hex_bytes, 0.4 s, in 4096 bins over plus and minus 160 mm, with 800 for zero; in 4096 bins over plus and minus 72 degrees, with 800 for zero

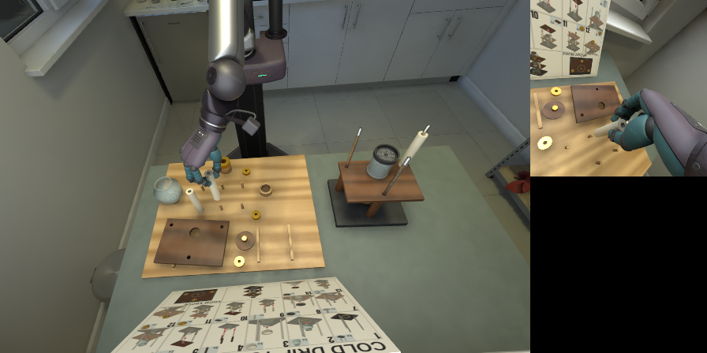R -163 479 340, 0 100 0, -73 0 -69, 12, tips 16 32 125, 22 59 125, 4 59 125, -10 40 66, -22 39 60. Base. Camera 662, -4 82 58, 100 5 0

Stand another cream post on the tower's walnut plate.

AF157860680E7FE6D2FFF800800800800800800800800800800800800800800800800800800
